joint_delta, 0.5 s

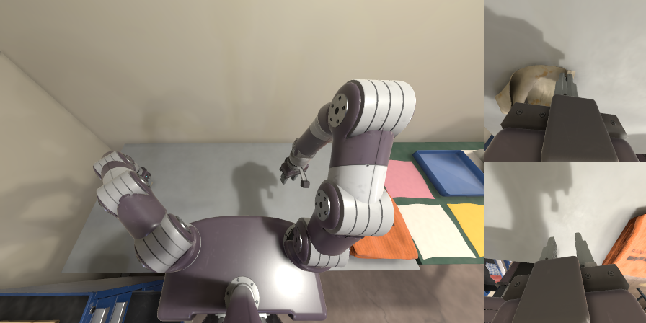R joints 3 14 21 128 0 18 -24, 334 -202 1033, 0 0 -100, 35 -94 0, 38. L joints 46 73 25 43 0 39 -53, 413 550 816, 0 1 -100, -13 -99 -1, 2. Torso joints 816. Base. Head 0 57. Camera 12 1 1678, 54 0 -84, 0 -100 0

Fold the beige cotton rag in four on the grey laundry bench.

L508341540606505508513502 B500500500
